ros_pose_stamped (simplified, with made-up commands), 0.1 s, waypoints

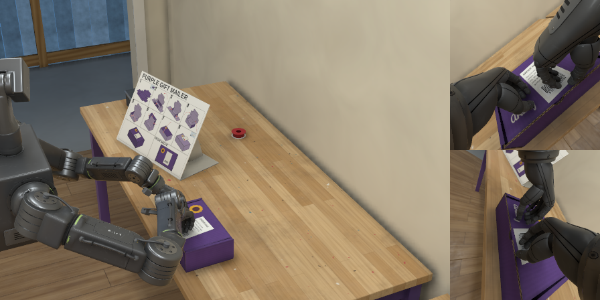R 494 -11 866, 1 1 -100, 64 77 1, 10, tips 12 28 105, 18 50 105, 3 50 105, -10 52 102, -23 54 92. L 517 60 868, -1 -21 -98, -99 17 -3, 13, tips 12 -26 105, 18 -52 105, 4 -51 104, -10 -52 101, -23 -55 92. Base. Camera -75 -1582 2118, 36 79 -50, 91 -42 0
right_pose: {position: {x: 0.4941, y: -0.0112, z: 0.8657}, orientation: {x: 0.340, y: 0.941, z: 0.004, w: 0.004}}
right_gripper: {position: 0.0098}
right_thumb: {thumb_x: 0.0120, thumb_y: 0.0279, thumb_z: 0.1047}
right_index: {index_x: 0.0179, index_y: 0.0504, index_z: 0.1051}
right_middle: {middle_x: 0.0034, middle_y: 0.0503, middle_z: 0.1047}
right_ring: {ring_x: -0.0101, ring_y: 0.0524, ring_z: 0.1017}
right_little: {little_x: -0.0233, little_y: 0.0537, little_z: 0.0915}
left_pose: {position: {x: 0.5169, y: 0.0601, z: 0.8675}, orientation: {x: 0.641, y: -0.760, z: 0.077, w: 0.069}}
left_gripper: {position: 0.0132}
left_thumb: {thumb_x: 0.0125, thumb_y: -0.0259, thumb_z: 0.1047}
left_index: {index_x: 0.0178, index_y: -0.0522, index_z: 0.1049}
left_middle: {middle_x: 0.0035, middle_y: -0.0513, middle_z: 0.1043}
left_ring: {ring_x: -0.0103, ring_y: -0.0518, ring_z: 0.1013}
left_little: {little_x: -0.0228, little_y: -0.0546, little_z: 0.0920}
base: {forward: 0.0000, left: 0.0000, turn_left: 0.000}

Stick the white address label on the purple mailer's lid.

right_pose: {position: {x: 0.5001, y: 0.0092, z: 0.8631}, orientation: {x: 0.344, y: 0.939, z: 0.002, w: 0.000}}
right_gripper: {position: 0.0118}
right_thumb: {thumb_x: 0.0122, thumb_y: 0.0269, thumb_z: 0.1051}
right_index: {index_x: 0.0179, index_y: 0.0519, index_z: 0.1052}
right_middle: {middle_x: 0.0037, middle_y: 0.0521, middle_z: 0.1057}
right_ring: {ring_x: -0.0101, ring_y: 0.0527, ring_z: 0.1017}
right_little: {little_x: -0.0232, little_y: 0.0543, little_z: 0.0916}
left_pose: {position: {x: 0.5157, y: 0.0609, z: 0.8611}, orientation: {x: 0.644, y: -0.759, z: 0.072, w: 0.072}}
left_gripper: {position: 0.0142}
left_thumb: {thumb_x: 0.0119, thumb_y: -0.0252, thumb_z: 0.1044}
left_middle: {middle_x: 0.0025, middle_y: -0.0553, middle_z: 0.1073}
left_ring: {ring_x: -0.0105, ring_y: -0.0540, ring_z: 0.1025}
base: {forward: 0.0000, left: -0.0004, turn_left: 0.000}
